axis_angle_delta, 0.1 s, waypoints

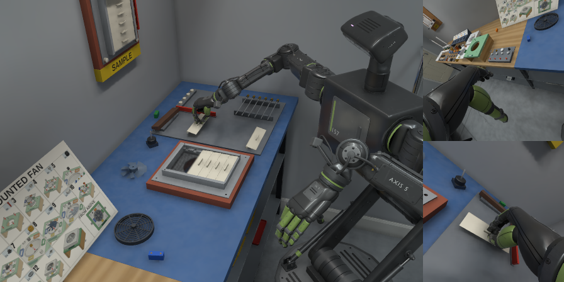R 359 -598 850, 14 -16 -98, 68 -70 21, 0, tips 15 39 123, 23 53 125, 6 54 125, -9 40 60, -21 40 54. L 440 250 1033, 0 0 -100, -100 0 0, 96, tips 15 12 123, 21 -106 124, 4 -106 125, -13 -107 122, -28 -104 102. Base. Camera 885 783 1744, -32 -76 -56, -91 41 -3

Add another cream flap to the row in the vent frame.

right position: 0.3 0.7 1.9; rotation: -0.49 -0.85 0.19 0.7; thumb: 0.1 1.1 -0.4; index: -0.1 -0.6 -0.2; middle: 0.0 -0.5 -0.2; ring: 0.0 0.0 -0.2; little: 0.0 0.0 -0.1
left position: 0.1 0.0 0.0; rotation: -0.94 -0.26 -0.22 0.1
base: 0.0 0.0 0.0
